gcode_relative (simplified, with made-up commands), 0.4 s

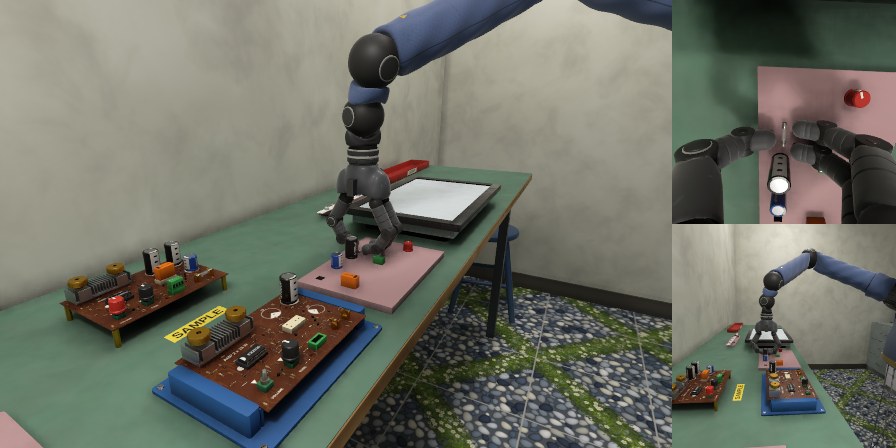R 756 -107 14, 1 -1 -100, -98 -18 -1, 17, tips 0 -21 159, 15 19 160, -15 19 160. Camera 279 472 311, 65 -69 -31, -73 -69 -1

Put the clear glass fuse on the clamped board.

G91 G1 X-0.4 Y0.0 Z-2.3 A0.0 B0.0 C0.0 S7.8
M100 (thumb) 0.0 5.4 -0.5
M100 (index) 0.0 -4.9 0.1
M100 (middle) 0.0 -5.0 -0.1
